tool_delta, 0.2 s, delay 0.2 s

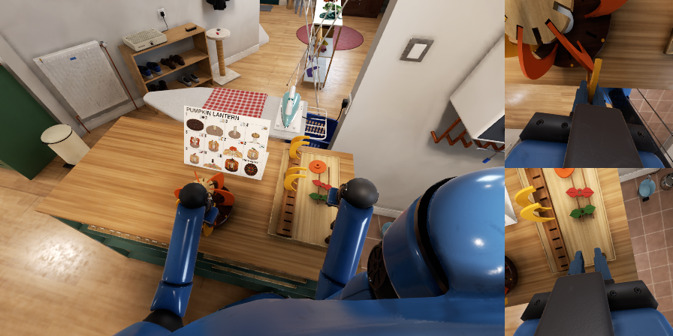R 287 652 339, 11 93 35, 95 0 -31, 22. L -161 732 306, 0 100 8, 93 3 -37, 10. Base. Camera 1741, 0 80 60, 100 0 0

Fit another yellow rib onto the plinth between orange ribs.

R500500501 L523441502502520465490 B500500500
